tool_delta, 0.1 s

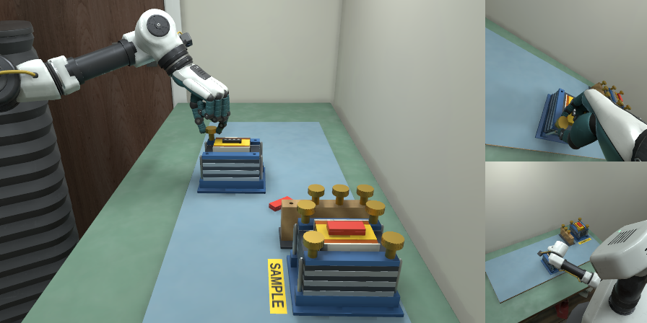R -70 277 789, 0 100 0, 96 0 -29, 10, tips 12 29 124, 18 62 125, 7 45 70, -10 42 62, -21 40 56. Base. Camera 398, -1 41 91, 100 1 0

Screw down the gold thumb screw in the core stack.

R501500500500500500490t506508498i498494498m500500499r500500500l500500500 B500500500
